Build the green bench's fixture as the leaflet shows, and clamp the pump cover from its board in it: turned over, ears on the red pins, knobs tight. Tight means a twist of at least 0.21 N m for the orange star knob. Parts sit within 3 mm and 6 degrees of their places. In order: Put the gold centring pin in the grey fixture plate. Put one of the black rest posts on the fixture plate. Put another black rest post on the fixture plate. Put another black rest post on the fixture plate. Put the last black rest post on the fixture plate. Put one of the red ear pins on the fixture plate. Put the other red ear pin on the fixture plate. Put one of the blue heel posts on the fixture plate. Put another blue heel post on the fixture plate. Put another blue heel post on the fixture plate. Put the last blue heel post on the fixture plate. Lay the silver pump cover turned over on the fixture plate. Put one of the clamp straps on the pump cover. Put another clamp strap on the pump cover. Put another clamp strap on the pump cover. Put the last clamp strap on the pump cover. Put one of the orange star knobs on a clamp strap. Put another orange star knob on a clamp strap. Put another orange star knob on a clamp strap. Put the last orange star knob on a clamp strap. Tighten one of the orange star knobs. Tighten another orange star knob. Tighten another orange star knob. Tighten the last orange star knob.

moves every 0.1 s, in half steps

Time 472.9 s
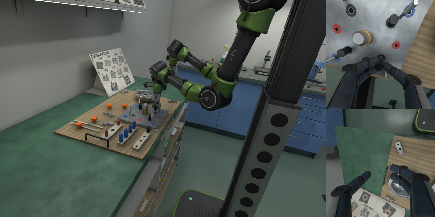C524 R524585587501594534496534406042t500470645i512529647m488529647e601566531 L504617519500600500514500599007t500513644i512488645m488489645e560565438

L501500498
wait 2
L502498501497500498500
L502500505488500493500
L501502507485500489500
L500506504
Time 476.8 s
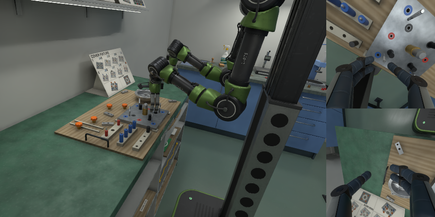C524 R524585587501594534496534406042t500470645i512529647m488529647e601566531 L500606489503600498483502598030t500524645i512477647m488477646e574566424

L485528370502462505500
L488540395502470505500
L493546430500480504500
L497540464
L499526486
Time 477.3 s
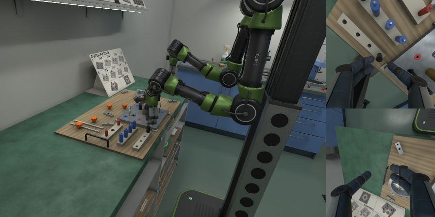C524 R524585587501594534496534406042t500470645i512529647m488529647e601566531 L497614466500600500460500592030t500524645i512477647m488477646e585566420

hold
L501502498
hold
hold
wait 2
L503512499
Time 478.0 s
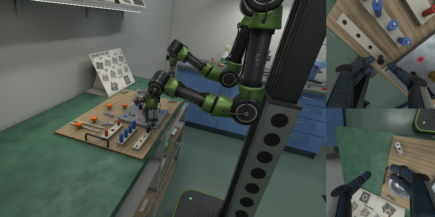C524 R524585587501594534496534406042t500470645i512529647m488529647e601566531 L497616465500600500460500591030t500524645i512477647m488477646e585566420

L504526500500498500500t500496500i500504500m500503500
L504536500t500489500i500511500m500511500
L504534500t500496499i500504499m500503500
L504522500t500498500i500503500m500502500
Lt500496500i500504500m500505500
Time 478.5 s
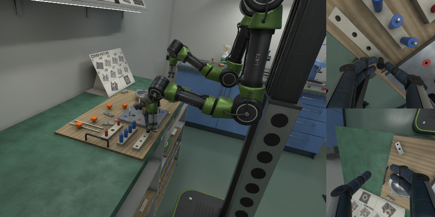C524 R524585587501594534496534406042t500470645i512529647m488529647e601566531 L497621465500600500459500591017t500518645i512484646m488483646e586566420

Lt500497500m500504500
Lt500496500m500505500
Lt500497499i500503499m500502499
L501496498t500491497i500507497m500506498
L501482498t500490495i500508496m500507497
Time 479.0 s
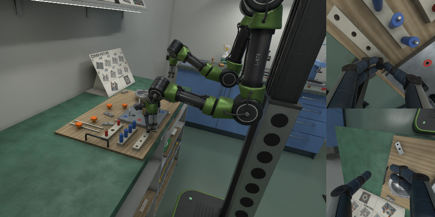C524 R524585587501594534496534406042t500470645i512529647m488529647e601566531 L497622465500600500459500591010t500514645i512487647m488488646e586566420

L498468503t500491496m500505498
L486466524500502500500t500491497i500510496m500505498
L471474552500506500500m500505498
L451486583500510500500t500490496i500512495m500507497
L438492603501512498500t500488495i500513495m500508497
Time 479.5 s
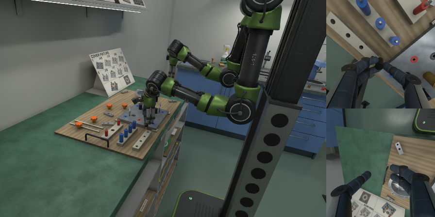C524 R524585587501594534496534406042t500470645i512529647m488529647e601566531 L493617472500600500461500592007t500512644i512487646m488489645e579566422

L432496613501512498500i500514495m500509497
L432496613502512501500m500508497
L438496607502510501500i500513495
L444496597502510501500
L456496579502508501500t500490496i500512495m500506498
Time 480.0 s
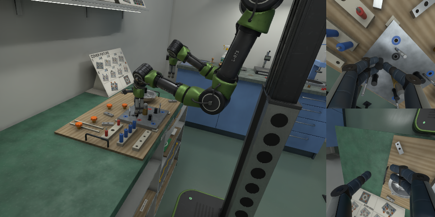C524 R523585587501594534496534406042t500470645i512529647m488529647e601566531 L480617494501600500469501595007t500512644i512487646m488490645e557565434

L468498558502506501500
L482498531t500491497i500511496
L493498512m500506498
Lm500505498
Lt500491496i500510496
